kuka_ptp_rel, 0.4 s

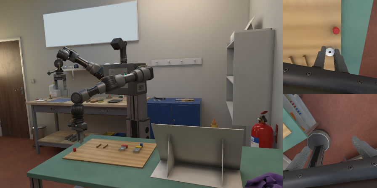R joints 141 46 -130 115 -76 30 150, 453 -369 389, 0 0 -100, 0 -100 0, 110. L joints 84 -4 -117 44 -66 15 -37, 629 78 72, 0 0 -100, 1 -100 0, 22. Torso joints 865. Base. Camera 1475 1222 557, -80 -59 -14, -59 81 -4

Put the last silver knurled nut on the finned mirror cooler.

R: PTP_REL {A1 0.40, A2 0.93, A3 -0.24, A4 0.32, A5 -0.21, A6 -0.18, A7 -0.55}
L: PTP_REL {A1 0.28, A2 0.05, A3 0.44, A4 1.17, A5 -0.37, A6 -0.81, A7 0.84}
L: GRIP(0.0)
SET_base({forward 0.1, left 0.0, turn_left 9.48})
